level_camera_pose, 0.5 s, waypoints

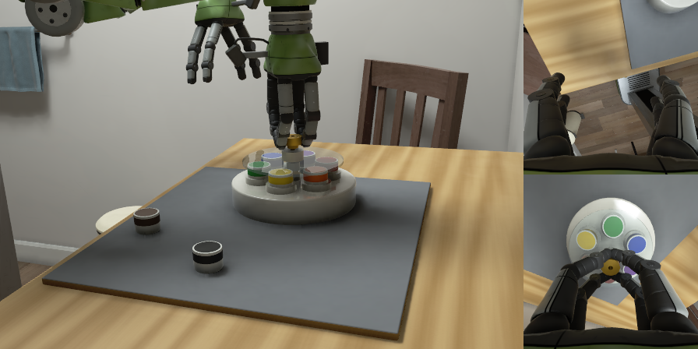R 38 204 812, 0 100 0, -22 0 97, 0, tips 19 -5 146, 18 6 146, -18 5 146, -18 -6 146. L -73 145 1086, 6 99 -15, -57 -9 -81, 126, tips 18 74 147, 18 -74 147, -18 -74 147, -18 74 147. Base. Camera 311, -1 30 95, 100 3 0
R509551453500600500478500597000t500500500i500500500m500500500r500500500 L482536522506599485443491419126t500500500i500500500m500500500r500500500 B500500500

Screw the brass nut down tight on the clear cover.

R510551453499600500577501564000t499512493i500480489m500481489r500519490 L482536522506599485442491419126
